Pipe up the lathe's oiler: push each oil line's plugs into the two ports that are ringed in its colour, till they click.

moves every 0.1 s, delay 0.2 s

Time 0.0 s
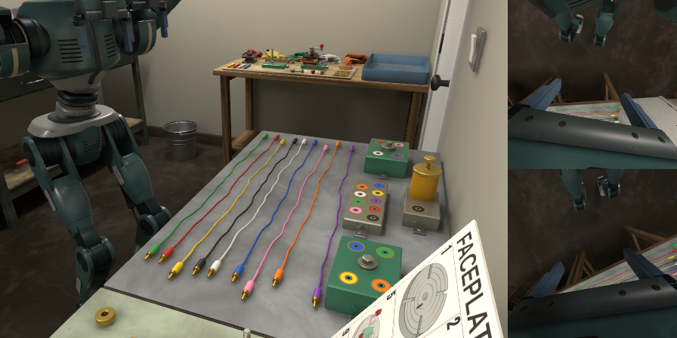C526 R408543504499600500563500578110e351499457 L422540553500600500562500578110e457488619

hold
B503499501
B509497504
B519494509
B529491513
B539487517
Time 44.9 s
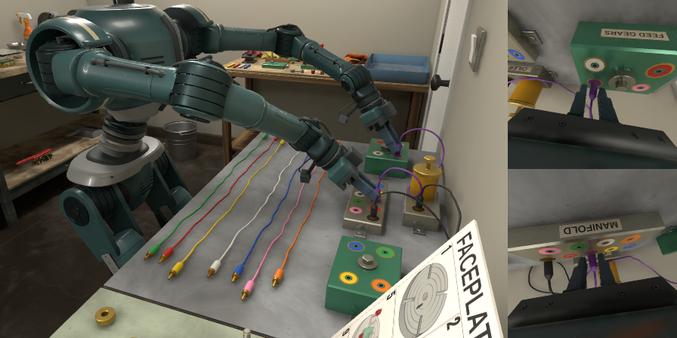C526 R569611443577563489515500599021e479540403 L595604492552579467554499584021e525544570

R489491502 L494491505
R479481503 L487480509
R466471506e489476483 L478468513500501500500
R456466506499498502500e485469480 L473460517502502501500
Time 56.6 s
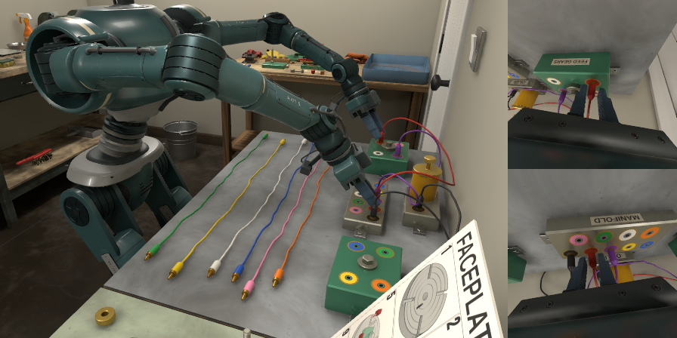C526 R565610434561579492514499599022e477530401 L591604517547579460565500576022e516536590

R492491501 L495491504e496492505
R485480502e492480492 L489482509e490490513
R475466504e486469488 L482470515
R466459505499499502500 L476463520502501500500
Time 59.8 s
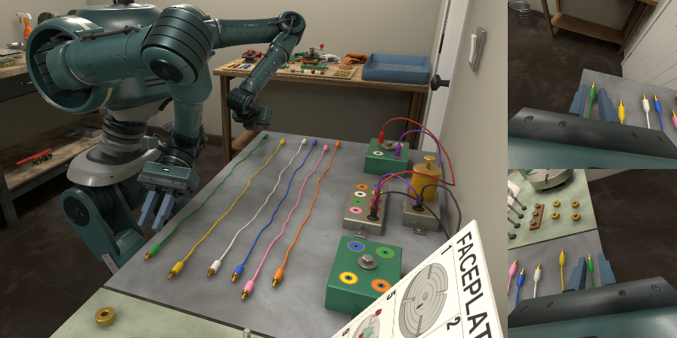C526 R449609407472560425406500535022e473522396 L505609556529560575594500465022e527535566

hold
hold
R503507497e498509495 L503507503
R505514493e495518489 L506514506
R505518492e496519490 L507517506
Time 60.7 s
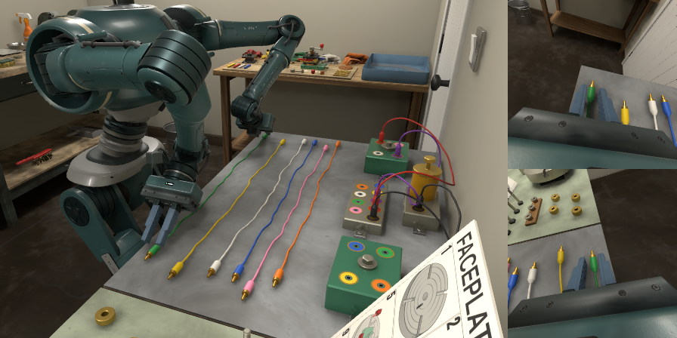C526 R450617405472560425406500535022e472530393 L508616559528560575594500465022e526539567

R500506500e498510497 L500506500
Re498506497
R500503500501500500478 L500504500500500500478
hold
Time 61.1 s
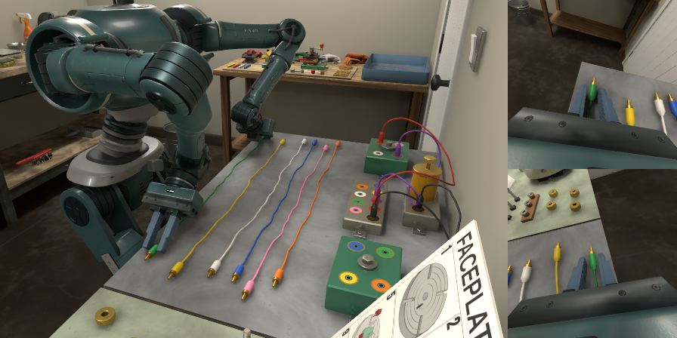C526 R450619405472560425406500535022e472533392 L508619559528559575594500465022e527540566

hold
hold
hold
L503504500498500500500
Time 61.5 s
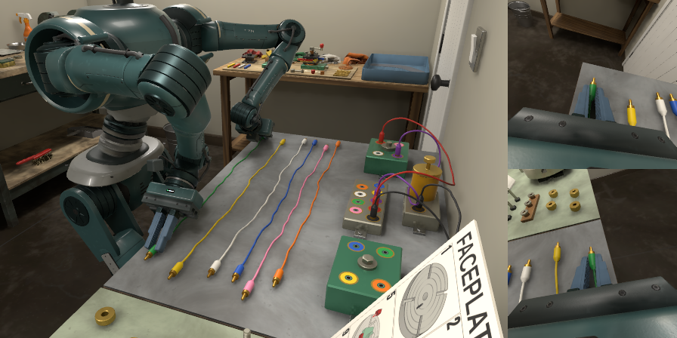C526 R450619405472560425406500535011e471533392 L507619559528558576594501465012e527541565

hold
hold
R502494499503504499500 L503494498496497501500
R504484499505508498500 L504484495494493502500
R509471498508512496500 L505471489491487502500
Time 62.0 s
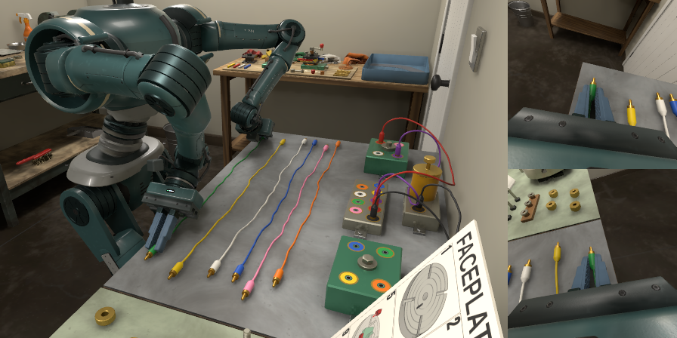C526 R451617404470562427407500538010e470532391 L508617558525561575595500468012e526539567

R514464498509516495500 L506464483489483502500
R522460497511520493500 L509460475487480502500
R527460496511522492500 L512461470487479502500
R530462495511522491500 L513462466486478500500e492477509
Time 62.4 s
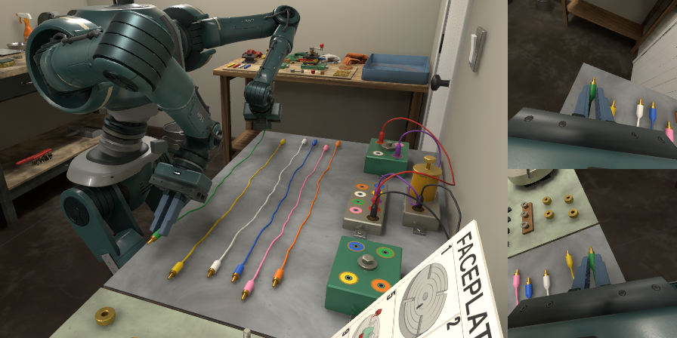C526 R456605404461572443417500556010e456518380 L511604552508572569599500488012e522528578

R532463495510522490500 L514463464485478499500e493478504
R534465495510522489500 L515465460485478498500
R536466495509521488500 L517467457486479497500
R539469494507520489500e490490499 L518469453487480496500
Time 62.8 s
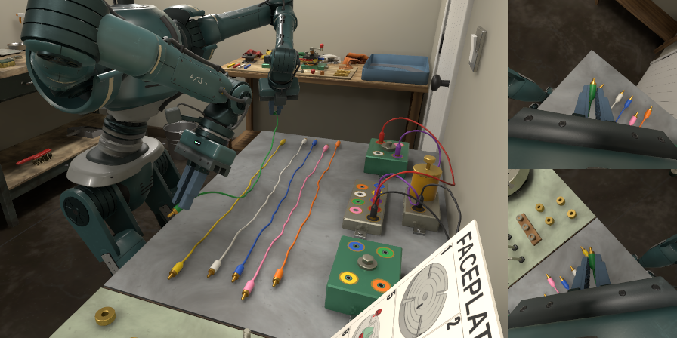C526 R470589402458585468439500580011e441511374 L516589537490585552598500520012e519520580

R542471494506519489500e498490503 L519471450488481496500
R545473495505518489500 L520474446489482495500
R546475495504517489500 L521476444489482494500
R547477495503517489500 L521477441490483494500
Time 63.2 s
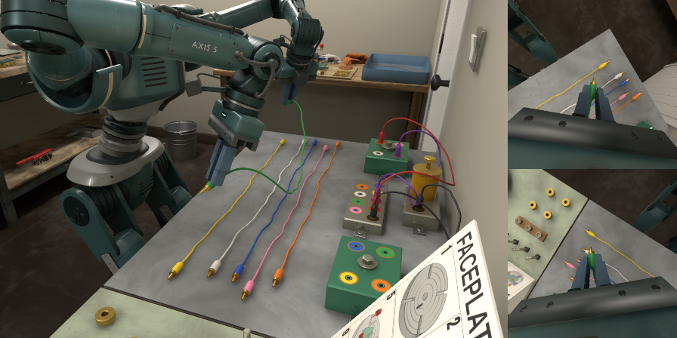C526 R487576400466593488464499593011e439508374 L524577516483593533589500546012e521514571

R548479495502516489500 L522479439491485494500
R550481495501514490500e521494514 L523482437492486493500e503489454
R551483494501513490500e524495517 L523484436492486493500e501490451
R552485494501513489500e524498517 L524487436492487492500e499494450
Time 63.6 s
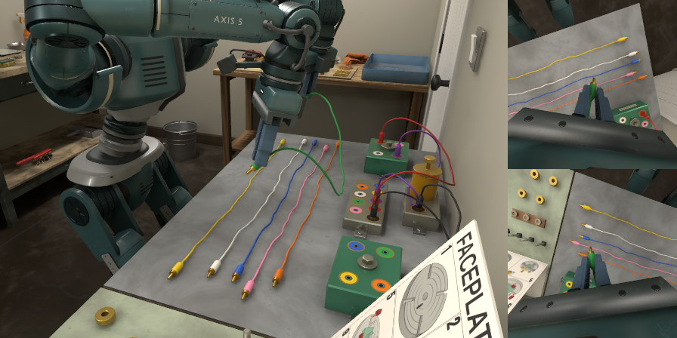C526 R510566397480598498488500599011e446506379 L535567488487598515574500567012e524510555

R553489494500513487500e523502516 L525491436491488490500e497498451
R553495493499512485500e520504513 L525498437490488487500e495501455
R553503492499511482500e516507509 L525506440488489485500e495504461
R550513491498509478500e507509500 L525519448487491482500e496507475
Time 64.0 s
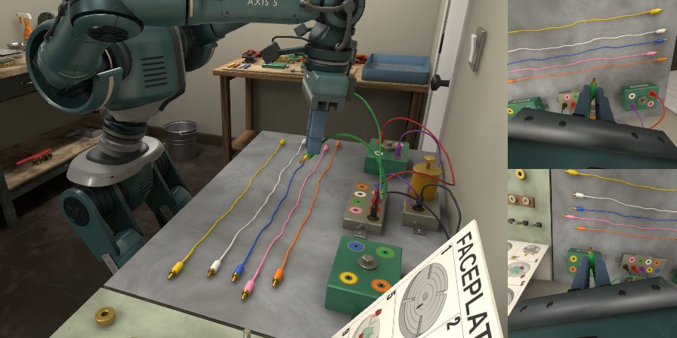C526 R529562395496600500504500600011e456506385 L544563465497600503562500578012e522509534

R545524490497507474500e498512492 L524530458486493479500e500508488
R537534490496504473500 L520541472485496476500e504509501
R529540490496502473500 L516548482485499476500e506510508
R523542492496501475500 L513549489486501478500e506512506
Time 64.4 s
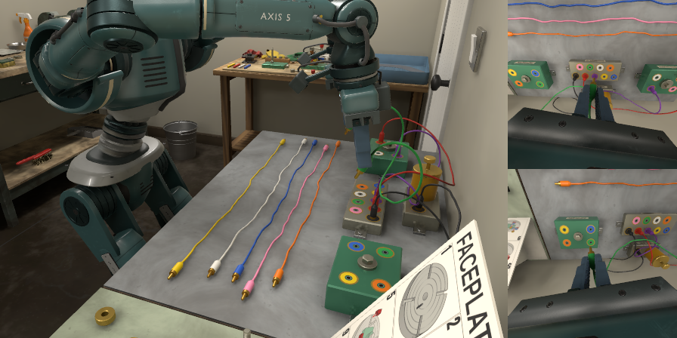C526 R548571391529596496515500599011e457511384 L553574446525596485553499585012e522512527

R519541494497500477500e492523486 L510548492488501481500e505515500
R513540497498499484500e496528489 L506545495492501487500e505519496
R507538499499499491500 L503541497495501493500e504520494
R503531500499500496500 L501532499498501497500
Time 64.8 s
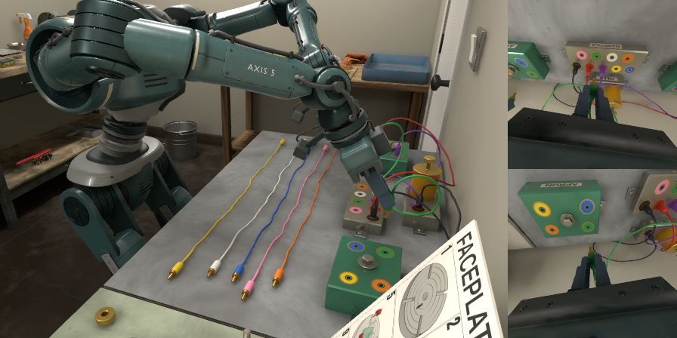C526 R556589388558581492515499599011e454520378 L557595442549581469554500584012e524518528

R500524501 L500523500
R499514501 L500514501
R499508500 L500508501
hold
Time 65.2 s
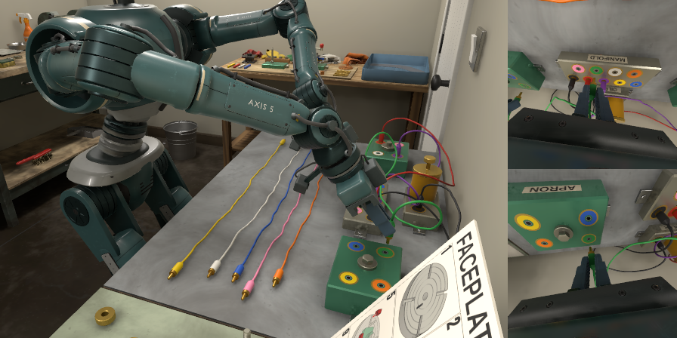C526 R557598389559580491515500599011e456525378 L557604442550580468554500584012e525524526

hold
hold
R499503500 L501503501
R499507500 L501507502
R499510499 L501511502
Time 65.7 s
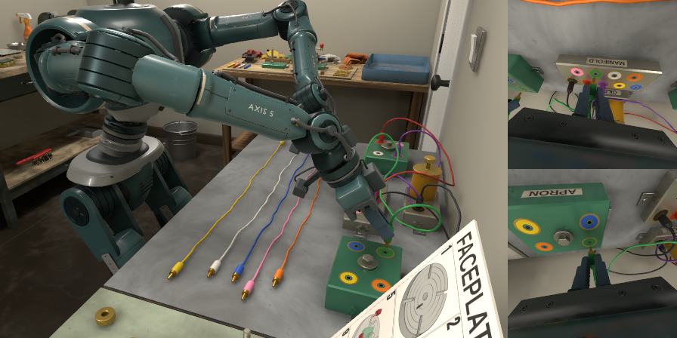C526 R556599389559580491515500599011e456526378 L558605442550580468554500584012e525525526

R500511499 L500512501
R499513500e499511498 L500513500
R499515500500500502500e502515499 L500517501501500501500
R499519500501500503500 L500519501502500502500
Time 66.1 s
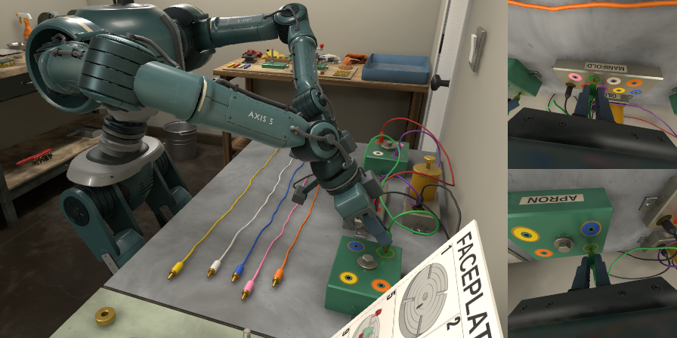C526 R556603389560579491515500599011e456528378 L557609442551580467554500584012e525528525

R498523500501500504500 L499524502503500503500
R498529500501500505500 L499527502503500505500e499511494
R497533500501500507500 L498533503504500506500
R497532500 L498534503
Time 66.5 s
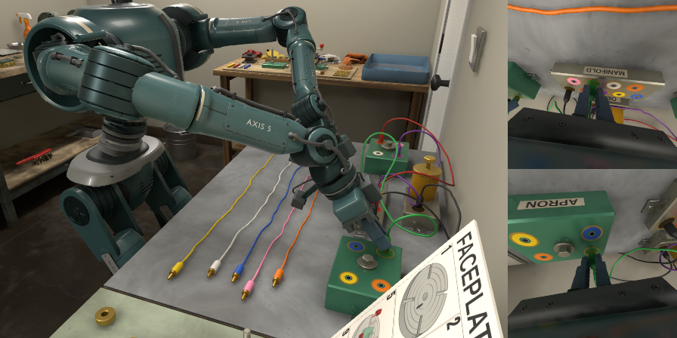C526 R556605389560579491515500599011e457532378 L557610442551580467554500584012e525529524

R497530500 L498532503
R498520500501499505500 L499520502503500504500
R499509499501499502500 L500509501502500502500
R499507499 L500507501
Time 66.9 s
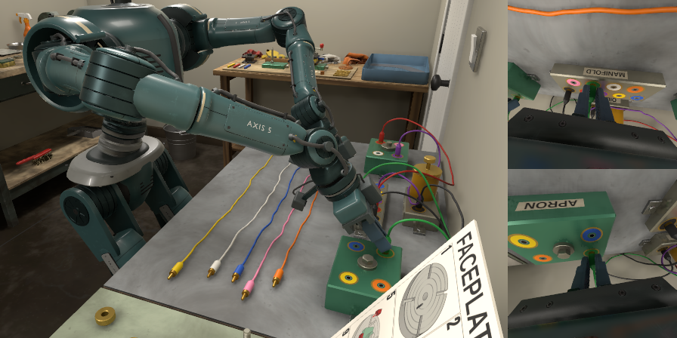C526 R556605389560579491515500599012e457532378 L557611442551579467554500584012e525529524

hold
hold
R500503500 L501502501501499501500
R500499500500500501500 L501499501501499500500
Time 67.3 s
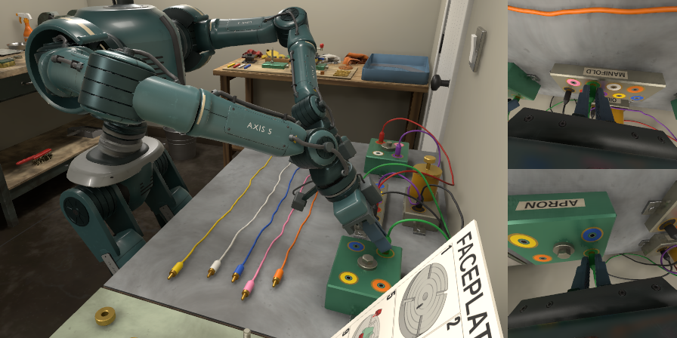C526 R556605389560579491514500599011e456532377 L557611442551580467554500584012e525529525

L501498501
hold
hold
hold
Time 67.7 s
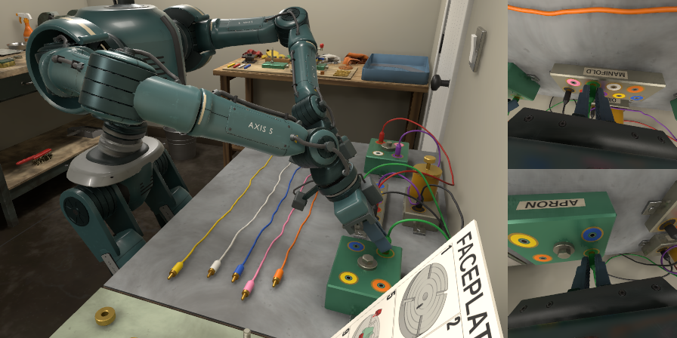C526 R556605389559580492514500599011e456532377 L557611442550580468554500584012e525529525

L500500500500500500500
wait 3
R500499500500500500511 L500500500500500500510
hold
hold
